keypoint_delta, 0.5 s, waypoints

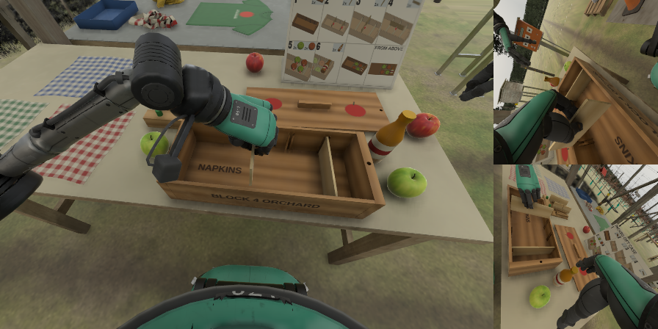R 401 196 223, 0 100 1, -62 -1 78, 96, tips 15 -12 123, 21 106 124, 4 106 125, -13 107 122, -28 104 102. L 12 304 244, 4 92 38, -99 -2 15, 0, tips 15 -40 124, 23 -53 125, 6 -53 125, -10 -43 56, -22 -42 51. Base. Head 3 49. Camera 451, -1 83 55, 100 1 0

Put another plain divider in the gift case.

R500500500 L499513500503499501503499500t508451463i494527483m497530477r500500500l500500500
